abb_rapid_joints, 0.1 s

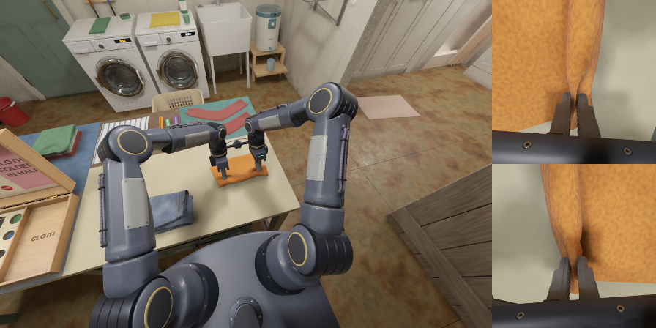R joints 11 53 15 87 -34 65 -65, 461 -202 861, -31 0 -95, 95 0 -31, 9. L joints -12 71 23 71 -33 72 -42, 461 -40 861, -32 0 -95, -95 0 32, 7. Torso joints 555. Base. Head -16 56. Camera 42 -21 1557, 54 -16 -83, -28 -96 0
T_ROB_R: MoveAbsJ [11.0,53.1,14.7,87.5,-34.3,65.2,-65.3], vmax, fine, tool0;
T_ROB_R: g_MoveTo 8.9;
T_ROB_L: MoveAbsJ [-11.5,71.1,23.4,71.0,-33.3,71.5,-42.4], vmax, fine, tool0;
T_ROB_L: g_MoveTo 7.4;
Set_torso [554.6];
Set_base [0.0,0.0,0.0];
Set_head [-16.2,55.6];

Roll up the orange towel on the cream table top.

T_ROB_R: MoveAbsJ [10.7,51.4,14.3,90.5,-35.8,60.9,-63.6], vmax, fine, tool0;
T_ROB_R: g_MoveTo 8.0;
T_ROB_L: MoveAbsJ [-11.9,69.1,22.7,74.5,-35.0,67.4,-40.6], vmax, fine, tool0;
T_ROB_L: g_MoveTo 7.1;
Set_base [0.0,0.2,0.0];
